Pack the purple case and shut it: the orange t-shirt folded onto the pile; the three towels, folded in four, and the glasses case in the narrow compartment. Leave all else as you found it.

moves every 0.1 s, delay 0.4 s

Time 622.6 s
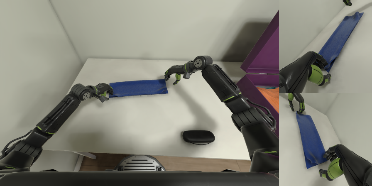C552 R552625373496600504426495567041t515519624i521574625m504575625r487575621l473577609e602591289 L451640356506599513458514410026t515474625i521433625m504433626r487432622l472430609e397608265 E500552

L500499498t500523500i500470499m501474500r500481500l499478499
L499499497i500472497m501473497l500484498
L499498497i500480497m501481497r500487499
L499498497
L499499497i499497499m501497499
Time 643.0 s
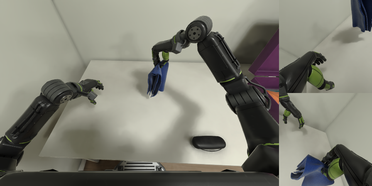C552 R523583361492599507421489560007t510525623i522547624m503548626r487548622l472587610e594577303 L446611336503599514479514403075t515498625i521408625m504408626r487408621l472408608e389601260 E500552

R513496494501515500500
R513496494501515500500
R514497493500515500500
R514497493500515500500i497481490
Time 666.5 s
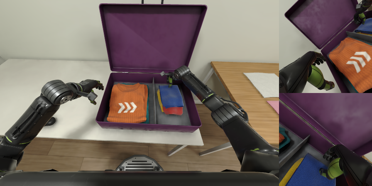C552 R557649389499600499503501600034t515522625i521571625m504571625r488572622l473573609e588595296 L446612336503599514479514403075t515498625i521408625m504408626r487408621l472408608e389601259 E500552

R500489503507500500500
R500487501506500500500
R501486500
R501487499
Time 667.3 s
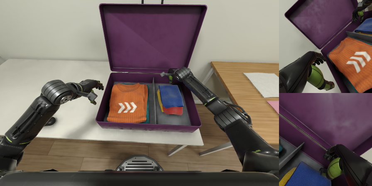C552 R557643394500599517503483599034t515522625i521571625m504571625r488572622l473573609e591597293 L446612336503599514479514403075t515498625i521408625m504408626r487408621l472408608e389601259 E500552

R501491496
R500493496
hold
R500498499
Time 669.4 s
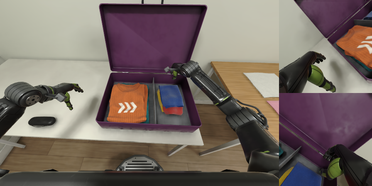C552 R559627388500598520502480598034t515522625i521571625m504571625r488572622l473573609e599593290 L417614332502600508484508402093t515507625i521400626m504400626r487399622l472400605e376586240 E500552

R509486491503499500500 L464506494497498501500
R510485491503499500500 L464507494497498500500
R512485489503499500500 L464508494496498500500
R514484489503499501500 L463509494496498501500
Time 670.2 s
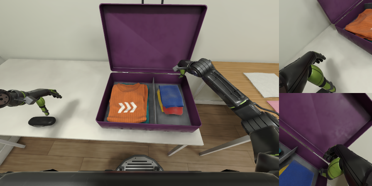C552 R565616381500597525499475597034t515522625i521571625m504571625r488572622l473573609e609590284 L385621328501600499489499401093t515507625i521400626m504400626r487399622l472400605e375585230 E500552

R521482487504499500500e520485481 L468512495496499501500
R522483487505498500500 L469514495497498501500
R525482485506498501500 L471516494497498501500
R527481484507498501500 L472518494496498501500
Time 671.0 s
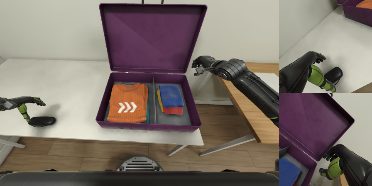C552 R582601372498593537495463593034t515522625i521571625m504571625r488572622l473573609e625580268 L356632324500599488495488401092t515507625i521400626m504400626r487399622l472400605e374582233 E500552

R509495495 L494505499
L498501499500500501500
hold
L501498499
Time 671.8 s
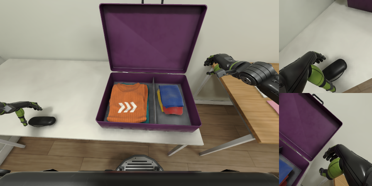C552 R594593366496588546493453588034t515522625i521571625m504571625r488572622l473573609e633569254 L344642322499598483497483402092t515507625i521400626m504400626r487399622l472400605e374583239 E500552

hold
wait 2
L500502500t500498501i500501501r500502500l500501501
L500506500501500500500t500489502i500506501m501503500
L500510500502500500500t500496501i500502501m500501500
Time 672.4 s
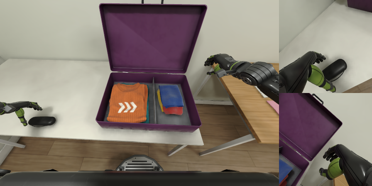C552 R594593366496588546493453588034t515522625i521571625m504571625r488572622l473573609e633568254 L344642322499598483497483402092t515507625i521400626m504400626r487399622l472400605e374583239 E500552

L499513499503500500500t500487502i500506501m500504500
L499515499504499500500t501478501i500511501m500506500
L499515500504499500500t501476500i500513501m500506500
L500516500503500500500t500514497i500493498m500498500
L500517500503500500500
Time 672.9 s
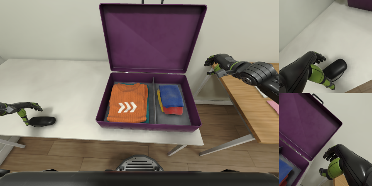C552 R594594366496588546493453588034t515522625i521571625m504571625r488572622l473573609e633568254 L344644322499599484497484401083t515500626i521403627m504401626r487401622l472401605e375585240 E500552

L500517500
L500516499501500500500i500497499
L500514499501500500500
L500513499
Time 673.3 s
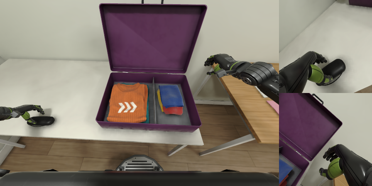C552 R594594366496588546493453588034t515522625i521571625m504571625r488572622l473573609e633568254 L343651323500599489497489401059t516483627i521412627m504406626r487401622l472401605e377589240 E500552

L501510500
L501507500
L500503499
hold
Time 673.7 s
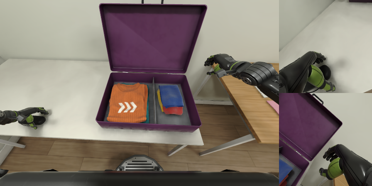C552 R594594366496588546493453588034t515522625i521571625m504571625r488572622l473573609e633568254 L343659323500600491498491400088t515504624i521402625m504402626r487401622l472401605e380593241 E500552

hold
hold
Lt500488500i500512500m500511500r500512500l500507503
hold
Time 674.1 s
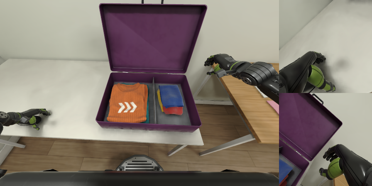C552 R594594366496588546493453588034t515522625i521571625m504571625r488572622l473573609e633568254 L343663323500600491498491400088t515505624i521402625m504402626r487401622l472401605e381595243 E500552

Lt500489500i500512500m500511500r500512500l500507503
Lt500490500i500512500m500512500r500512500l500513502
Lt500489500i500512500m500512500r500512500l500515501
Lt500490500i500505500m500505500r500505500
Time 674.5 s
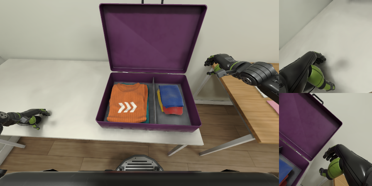C552 R594594366496588546493453588034t515522625i521571625m504571625r488572622l473573609e633568254 L343663323500600491498491400082t515502625i521405625m504405626r487404622l472403606e381595243 E500552

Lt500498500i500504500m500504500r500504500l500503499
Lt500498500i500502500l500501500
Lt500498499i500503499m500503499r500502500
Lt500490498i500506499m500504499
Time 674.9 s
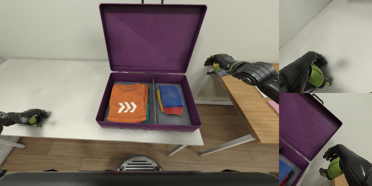C552 R594594366496588546493453588034t515522625i521571625m504571625r488572622l473573609e633568254 L343663323500600491498491400047t515485625i521424625m504423626r487423622l472421609e381595243 E500552

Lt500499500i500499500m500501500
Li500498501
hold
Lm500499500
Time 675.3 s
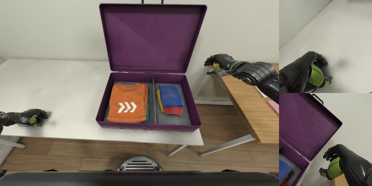C552 R594594366496588546493453588034t515522625i521571625m504571625r488572622l473573609e633568254 L343663323500600491498491400041t515482625i521426625m504425625r487425622l472423609e381595243 E500552

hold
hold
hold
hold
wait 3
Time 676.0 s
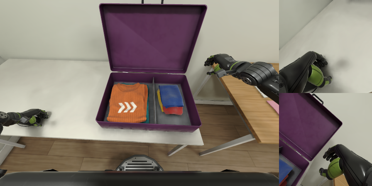C552 R594594366496588546493453588034t515522625i521571625m504571625r488572622l473573609e633568254 L343663323500600491498491400040t515481624i521426626m504426625r487425622l472423609e381595243 E500552

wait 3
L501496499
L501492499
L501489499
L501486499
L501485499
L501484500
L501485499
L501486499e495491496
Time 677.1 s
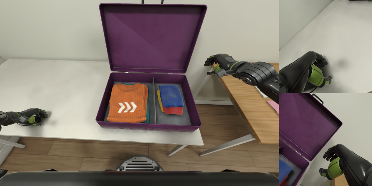C552 R594593366496588546493453588034t515522625i521571625m504571625r488572622l473573609e633568254 L343660323500600491498491400040t515481624i521426626m504426625r487425622l472423609e380594242 E500552

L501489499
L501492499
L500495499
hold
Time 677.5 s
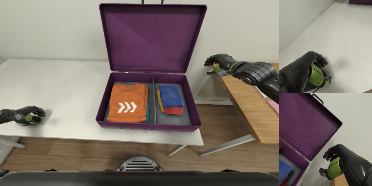C552 R594594366496589546493453588034t515522625i521571625m504571625r488572622l473573609e633568254 L344654323500600491498491400040t515481624i521426626m504426625r487425622l472423609e378591240 E500552

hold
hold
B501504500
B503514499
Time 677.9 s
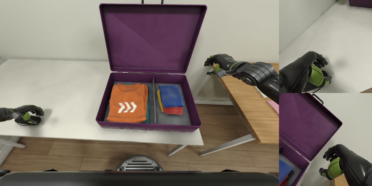C552 R594594366496588546493453588034t515522625i521571625m504571625r488572622l473573609e633568254 L344651323500600491498491400040t515481624i521426626m504426625r487425622l472423609e377589239 E500552

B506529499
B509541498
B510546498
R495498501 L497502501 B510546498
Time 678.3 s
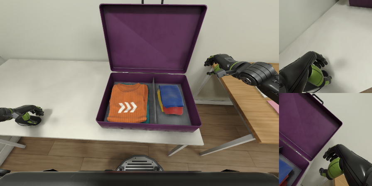C552 R594594366496588546493453588034t515522625i521571625m504571625r488572622l473573609e632568254 L343651323500600491498491400040t515481624i521426626m504426625r487425622l472423609e377589239 E500552

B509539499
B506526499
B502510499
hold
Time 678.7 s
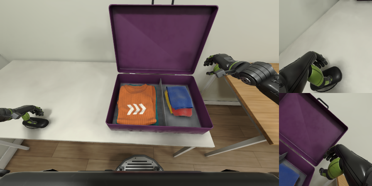C552 R593594366496588546493453588034t515522625i521571625m504571625r488572622l473573609e632569254 L343651323500600491498491400040t515481624i521426626m504426625r487425622l472423609e377590239 E500552

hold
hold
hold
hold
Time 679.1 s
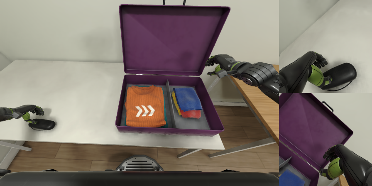C552 R596593365496589546493453588034t515522625i521571625m504571625r488572622l473573609e635568253 L346652323500600491497491400040t515481624i521426626m504426625r487425622l472423609e379589237 E500552

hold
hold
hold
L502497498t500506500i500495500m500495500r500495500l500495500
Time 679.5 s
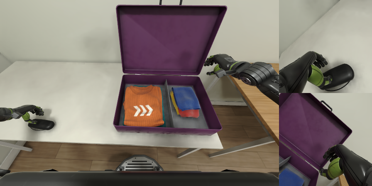C552 R594594366496588546493453588034t515522625i521571625m504571625r488572622l473573609e632569254 L344651323500600491498491400040t515481624i521426626m504426625r487425622l472423609e377589239 E500552

L501498497501501500500t500517500i500483500m500483500r500484500l500483498
L501498496502502500500t500525500i500478500m500478501r501482501l500478495
L501498495503502500500i500483500m500480500r500483499
R500499499 L501497494503502500500i500490499r500488499
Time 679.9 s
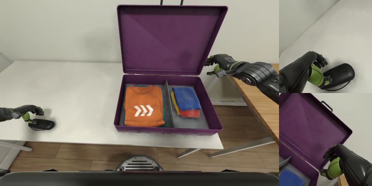C552 R594594366496588546493453588034t515522625i521571625m504571625r488572622l473573609e633568254 L344651323500600491497491400040t515481624i521426626m504426625r487425622l472423609e377589239 E500552

L502496493503503500500m500496499
L502496493502503500500
L502497493502503500500
L502498494502503500500
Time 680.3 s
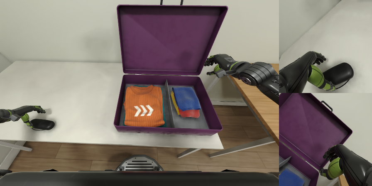C552 R594594366496589546493453588034t515522625i521571625m504571625r488572622l473573609e633569254 L344651322500600494495494400085t515504625i521404626m504404626r488406622l472402605e377590236 E500552

L502498495502502499500
L501498496502502499500
L501498497
hold
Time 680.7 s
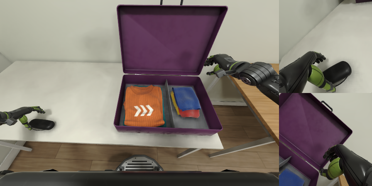C552 R594594366496588546493453588034t515522625i521571625m504571625r488572622l473573609e632569254 L345650320499600497491497400092t515507624i521400625m504400625r487399621l472400604e378590233 E500552

hold
hold
hold
hold
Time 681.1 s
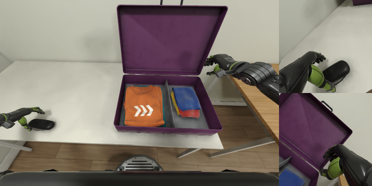C552 R594594366496588546493453588034t515522625i521571625m504571625r488572622l473573609e633569254 L345650318500600500488500401092t515507624i521400625m504400625r487399621l472400604e378591231 E500552

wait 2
L500502499
L500506499
L500511499
L500513500
L500515500
L500516499
L500516499
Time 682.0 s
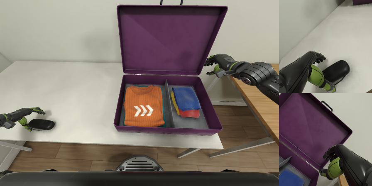C552 R594594366496588546493453588034t515522625i521571625m504571625r488572622l473573609e632569254 L345651318500600500488500401092t515507624i521400625m504400625r487399621l472400604e379591232 E500552

L500514499
L500510500
L500507499
hold
